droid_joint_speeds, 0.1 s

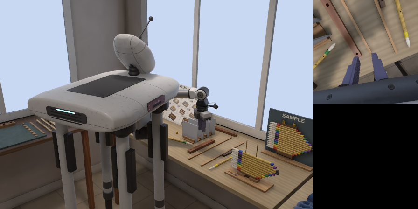R joints -34 98 75 121 77 97 -54, 597 -188 950, 3 -2 -100, -57 -82 0, 26. Torso joints 572. Base. Camera -920 -713 1665, 83 45 -33, 48 -88 -1

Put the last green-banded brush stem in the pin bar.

[-0.88, -0.51, -0.05, 0.34, 0.50, -0.32, 1.75, 0.76, 0.000, 0.000, 0.000, 0.00]
